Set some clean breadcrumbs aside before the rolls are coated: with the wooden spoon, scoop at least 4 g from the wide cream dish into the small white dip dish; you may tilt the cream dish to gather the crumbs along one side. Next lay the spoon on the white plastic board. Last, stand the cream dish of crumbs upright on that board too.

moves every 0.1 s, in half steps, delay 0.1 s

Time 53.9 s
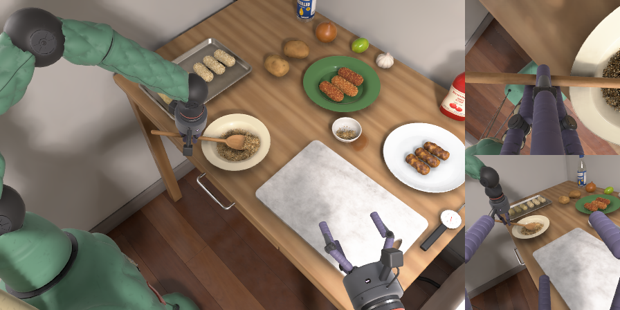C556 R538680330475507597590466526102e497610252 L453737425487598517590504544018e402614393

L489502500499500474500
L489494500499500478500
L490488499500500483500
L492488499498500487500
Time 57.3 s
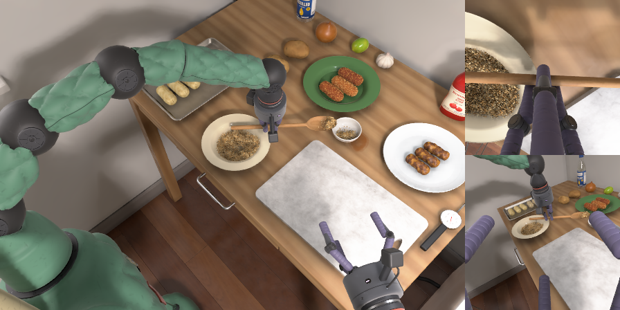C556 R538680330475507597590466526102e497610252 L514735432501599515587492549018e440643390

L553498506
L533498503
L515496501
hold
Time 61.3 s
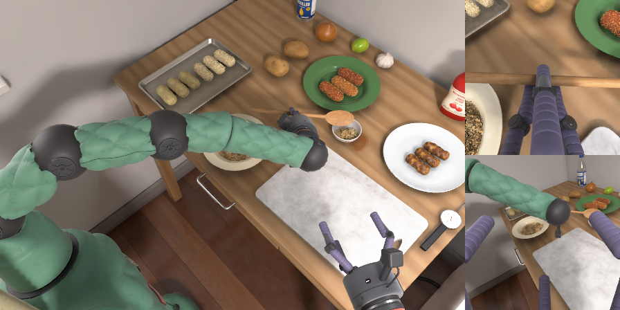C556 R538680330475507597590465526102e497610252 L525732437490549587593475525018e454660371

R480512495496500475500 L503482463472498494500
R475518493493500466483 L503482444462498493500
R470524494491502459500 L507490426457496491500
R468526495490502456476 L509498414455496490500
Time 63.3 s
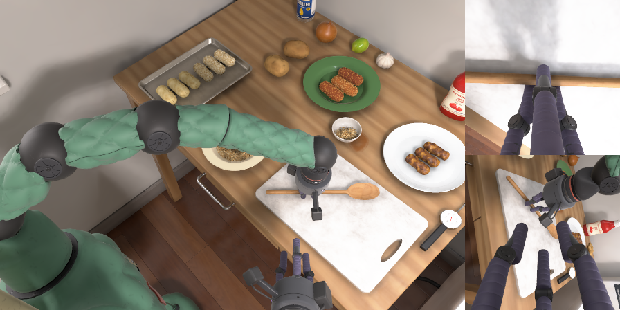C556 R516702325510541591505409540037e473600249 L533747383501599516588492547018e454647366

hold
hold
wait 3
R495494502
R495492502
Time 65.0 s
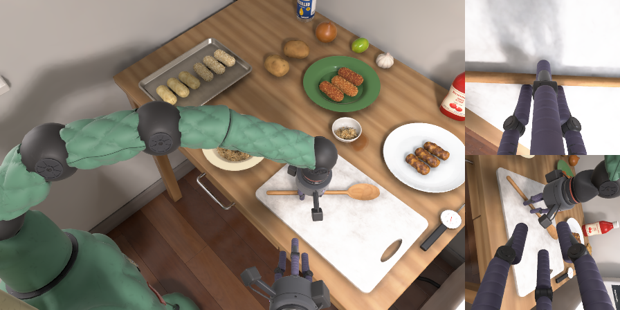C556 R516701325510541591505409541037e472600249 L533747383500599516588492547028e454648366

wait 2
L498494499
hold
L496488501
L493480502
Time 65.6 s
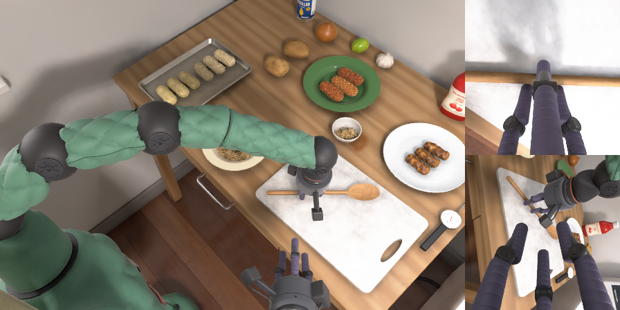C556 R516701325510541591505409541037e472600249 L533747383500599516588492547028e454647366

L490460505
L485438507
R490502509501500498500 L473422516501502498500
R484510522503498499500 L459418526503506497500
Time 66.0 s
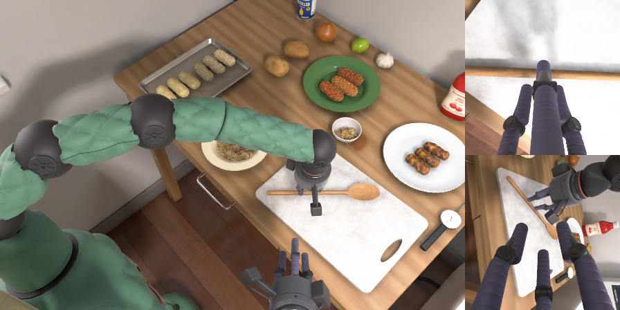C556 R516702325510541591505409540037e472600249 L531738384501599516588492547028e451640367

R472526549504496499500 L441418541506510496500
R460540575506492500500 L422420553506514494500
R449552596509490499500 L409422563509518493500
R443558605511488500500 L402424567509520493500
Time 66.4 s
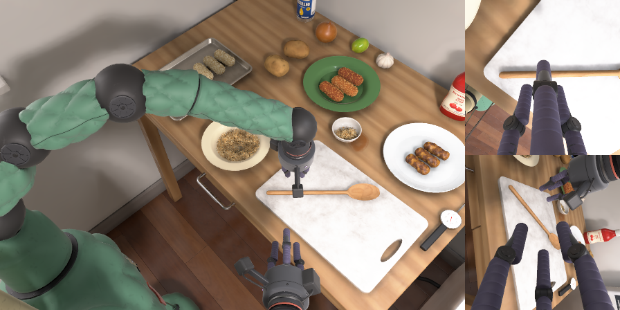C556 R511708336506538592503407538037e479606254 L519725393506598520591486539028e438624372

R440562608511488500500 L397430569509518493500
R440562608511490500500 L394438571508518494500
R439562610511490500500 L391450574506516494500
R439562610511490500500 L388458575506516496500
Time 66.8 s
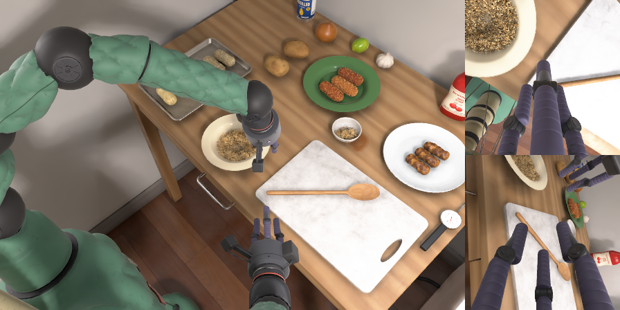C556 R501719355500532595501405532037e488619267 L502714405513596524594480528028e419610378

R439562610509488499500e540586601 L386464576506514496500
R442562609509488499500 L386466576508514496500
R448560603509490499500 L388468575508512494500
R458558595506494500500 L392468572506512494500
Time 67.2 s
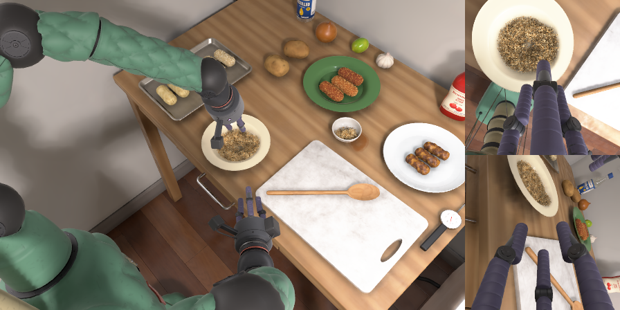C556 R492730375493526596498404526037e494633284 L482708418519595526595476519028e400602382

R468552584504496499500 L408472561506510496500
R480544574 L431478543503508497500
R491536556 L459486526
R497526539 L481492510502502501500
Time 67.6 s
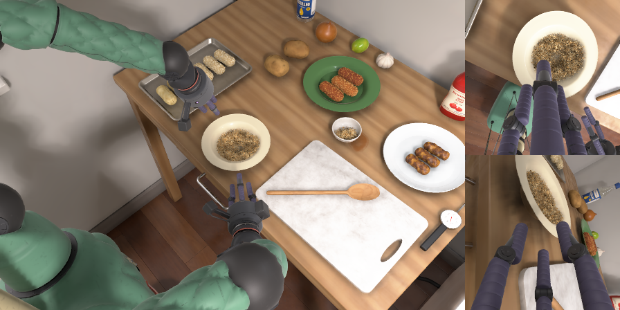C556 R487739388491524597497403524037e494643296 L469705427523594527595473513028e388599382

R498514523
hold
L499496497
hold
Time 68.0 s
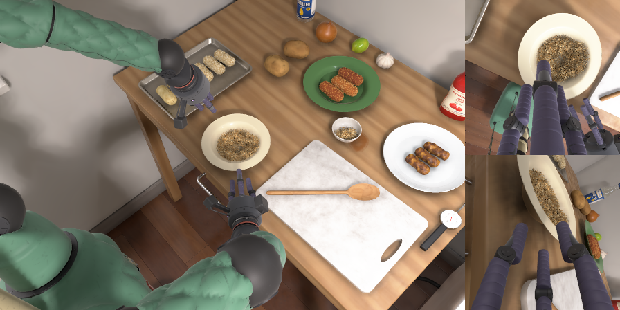C556 R487741391491524597497403524037e494646299 L469705428522593528596473512028e388598382

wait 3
R501498498 L501498496
R501498496
hold
hold
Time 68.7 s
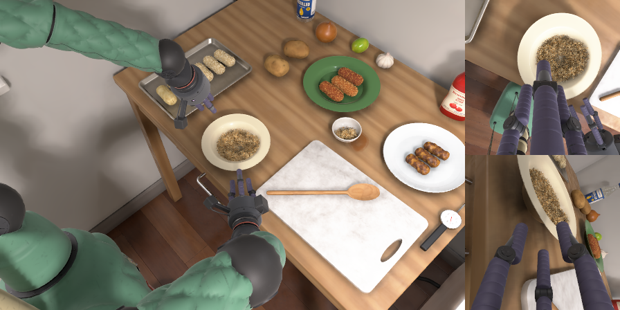C556 R488741391491525597498403524037e494646298 L469705428522593528596473512028e388599382

L499496497
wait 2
R497498501
R497500509
R497502520
R496506530
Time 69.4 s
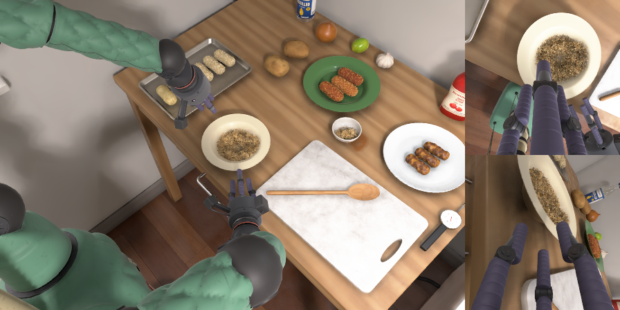C556 R487742392491525597498403524037e494646300 L469705428522593528596473512028e388599382

R495506537
R494508540
R495506537
R496504528
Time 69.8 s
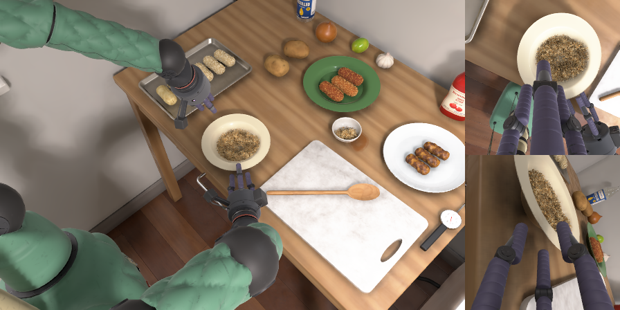C556 R487743399491524597498403524037e492649305 L469705428522593528596473512028e388598382

R498500516
hold
R498498499
R498498499502500501480
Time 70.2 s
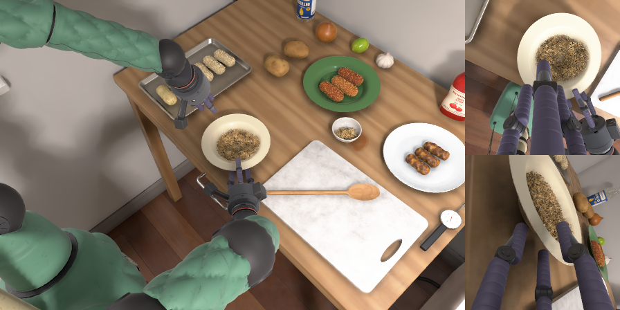C556 R487744402491525597498403524037e492650306 L469705428522593528596473512028e388598382

hold
hold
hold
hold
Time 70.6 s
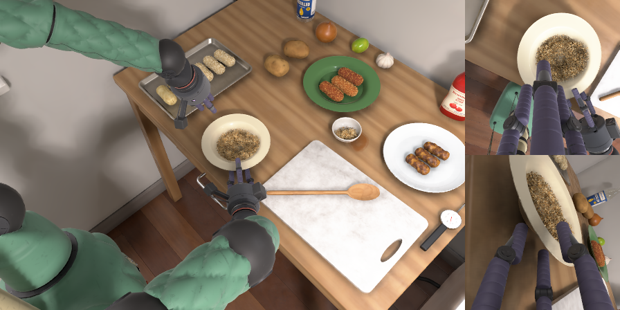C556 R487744402491524597498403524028e492650307 L469705428522593528596473512028e388598382

hold
R499496497500500500483
R499494497
R499496497
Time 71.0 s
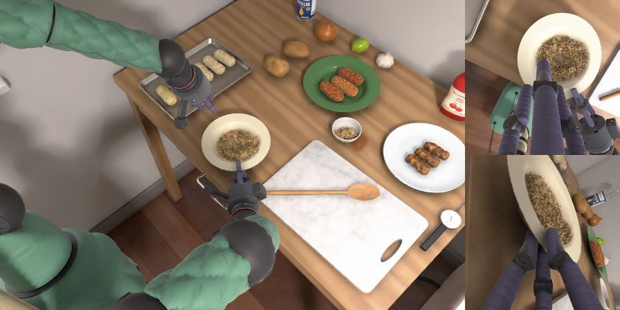C556 R487744402491523597498403523008e492650307 L469705428522593528596473512028e388598382

R498496499
hold
hold
hold
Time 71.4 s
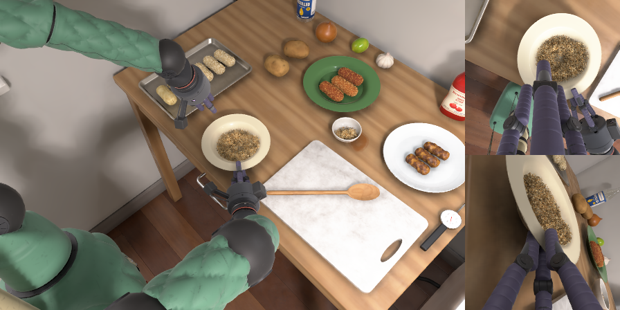C556 R487744402491524597498403524008e492650307 L469705428522593528596473512028e388599382

hold
hold
R499492496502502501500
R500488494504502501500
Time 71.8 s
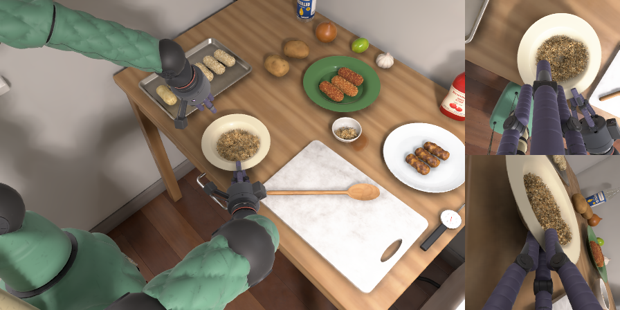C556 R486744402491524597498403523008e492650307 L469705428522593528596473512028e388599382

R503476492510500501500
R507466492515500501500
R514460486519502500500
R523460476519504500500
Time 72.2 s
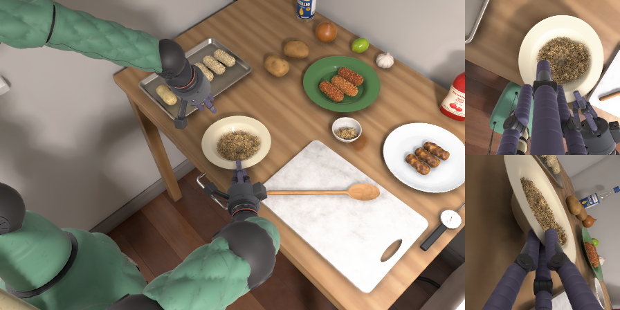C556 R487740401492518598499402518008e492649305 L469705428522593528596473512028e388598382

R535460462517508500500
R544466448511512500500
R552470438506516500500
R558472434504518499500
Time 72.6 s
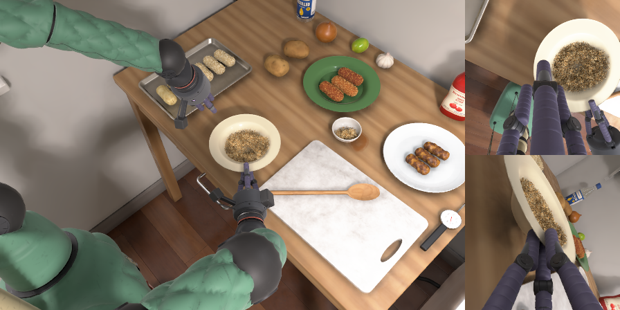C556 R495734393498512599500401512008e494646298 L469705428522593528596473512028e388598382

R557476435504518499500
R553478440504516499500
R540482455504512501500
R526486469
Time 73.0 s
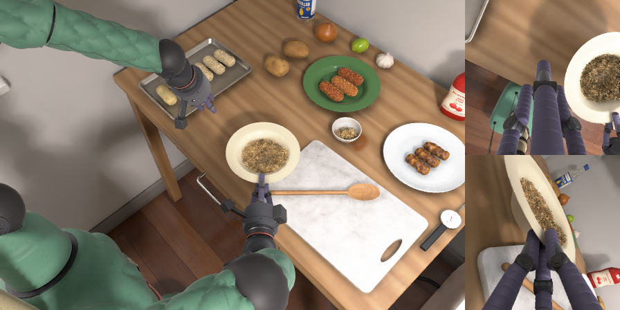C556 R504731383507512599501401512008e496643289 L469705428522593528596473512028e388598382

R512490483502504501500
R505492493503502499500
hold
R498496499504500499500
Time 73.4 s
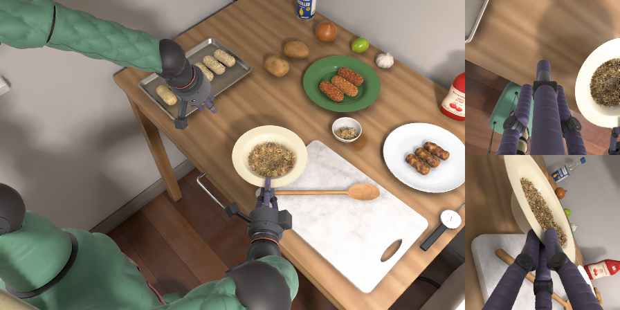C556 R506731381509512599501401512008e496642288 L469705428522593528596473512028e388598382

R498496499506500500500
hold
hold
R508494488503504499500
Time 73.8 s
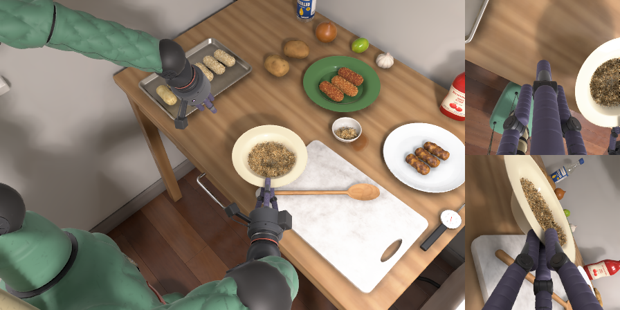C556 R506731381509511599501401511008e496643288 L469705428522593528596473512028e388598382

R520494475503506499500
R542496453504514499500
R560496434504518499500
R576496419504524499500
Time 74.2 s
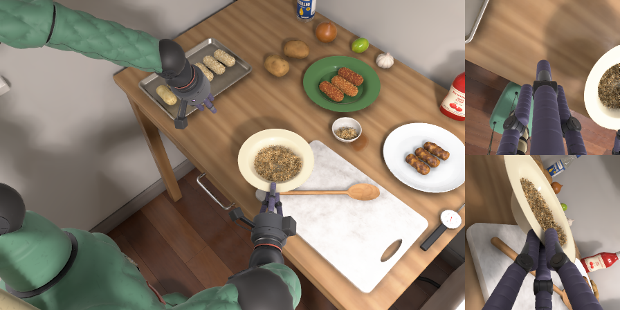C556 R512731374516510598502401510008e497643283 L469705428522593528596473512028e388598382

R584496409503526499500
R587496406503528499500
R587496404503530499500
R589496404503530497500
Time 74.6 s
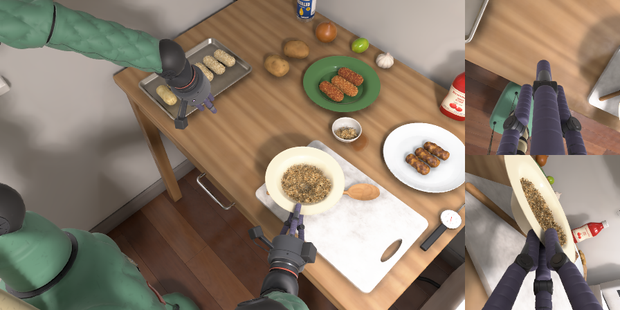C556 R527731358532510594503401510008e498642273 L469705427522593528596473512028e388598382

R589498406503528497500
R585500411503524499500
R577504421500520500500
R564514434497516501500
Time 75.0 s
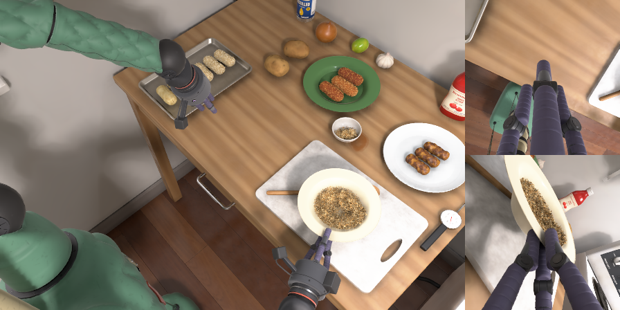C556 R542732343545510588505401509008e499643264 L469705427522593528596473512028e388599382

R554520449496510501500
R539526463497504503500
R528526474497502501500
R513524481
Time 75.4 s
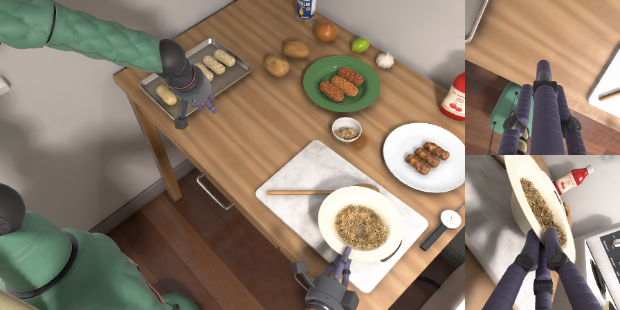C556 R550737335549515586507401513008e501645261 L469705427522593528596473512028e388599382

R503520491500502500500
R498514495502500501500
R497508497
R496506499
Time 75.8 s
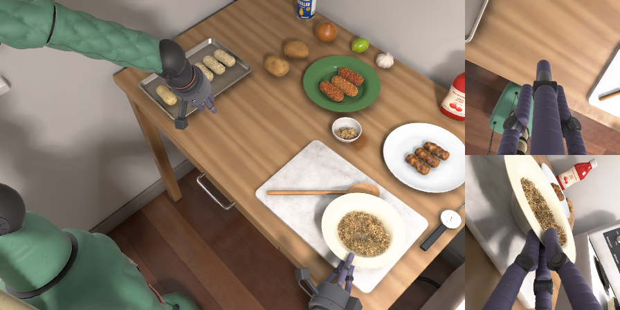C556 R551740334549514586507401512008e502649260 L469705427522593528596473512028e388598382

hold
hold
hold
R497500501497500501529
R498502499
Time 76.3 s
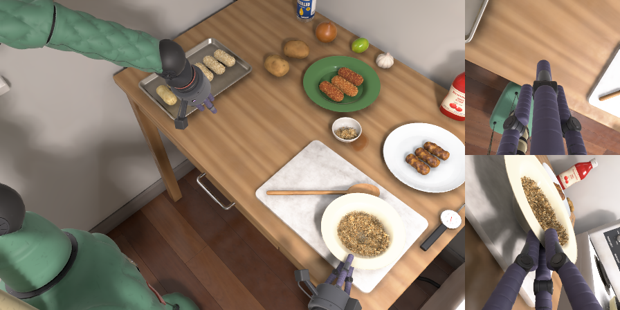C556 R551741334549515586507401513008e503649260 L469705427522593528596473512028e388599382

R498502499
hold
hold
R496496499
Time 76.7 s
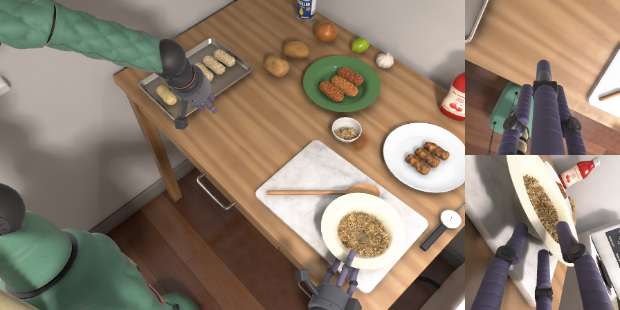C556 R551742334549515586508401513037e503649260 L469705427522593528596473512028e388599382

R491494488
R485492478
R474490459
R465484443500500500504
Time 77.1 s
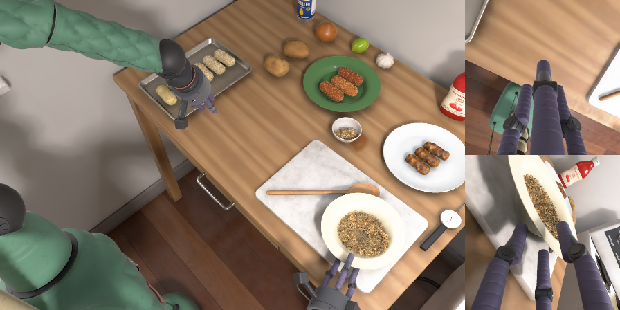C556 R549741331549516586508401513037e502648258 L469705427522593528596473512028e388599382

R462464435492500504500
R463442436485500507511
R465414443476500513500e444368467
R468396448471498517513
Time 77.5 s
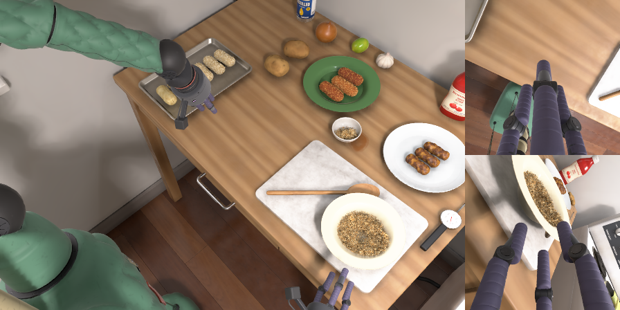C556 R543733320549524584512403520048e495635251 L469705427522593528596474512028e388598382

R472400458471498515500
R478420467476500513500
R485450482487500508500
hold
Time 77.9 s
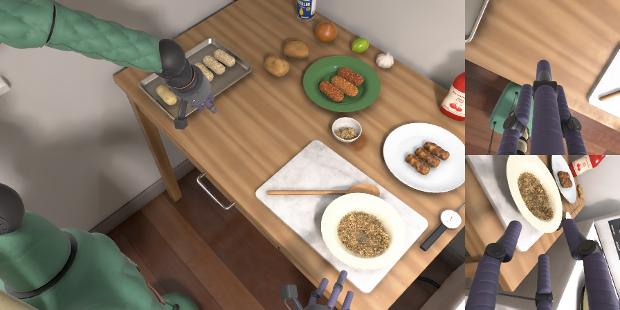C556 R539719313546539579520408534051e482614248 L469705427522593528596473512028e389598382

hold
hold
hold
hold
hold
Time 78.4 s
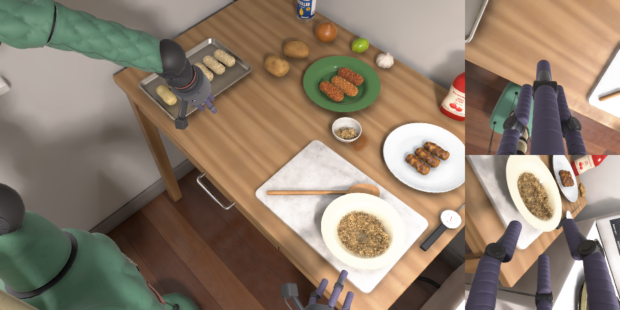C556 R539718313546540579520408535051e482613248 L469705427522593528596473512028e389598382

hold
R497496501
hold
hold
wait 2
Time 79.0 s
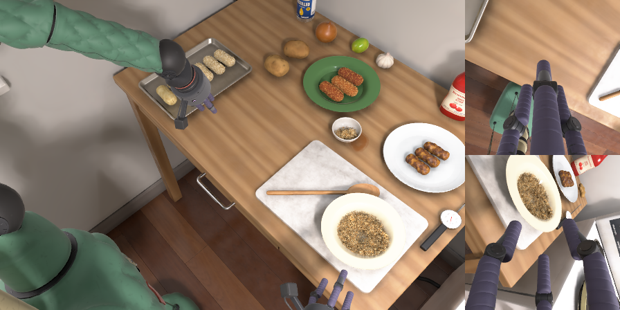C556 R539718313546540580520408535051e481613248 L469705427522593528596473512028e388598382

hold
hold
hold
hold
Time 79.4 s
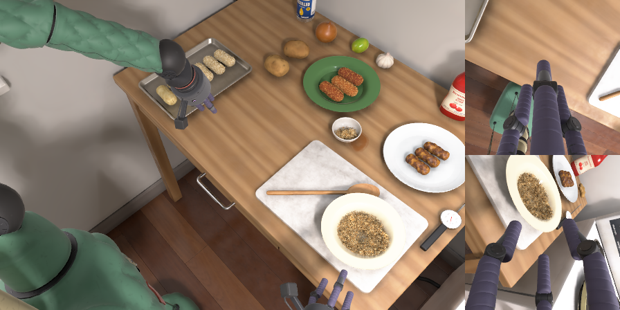C556 R539718313546540580520408535051e481613248 L469705427522593528596473512028e388598382

hold
hold
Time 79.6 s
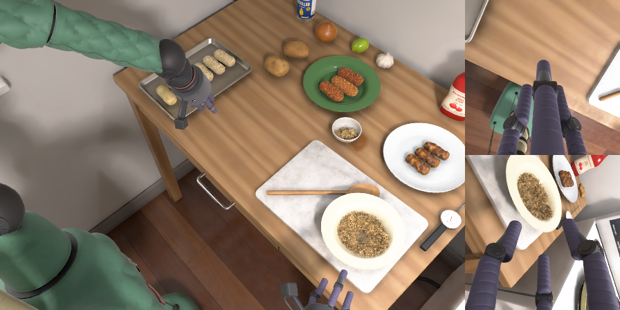C556 R539718313546540580520408535051e481613248 L469705427522593528596473512028e388598382

hold
hold
hold
hold
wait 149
done
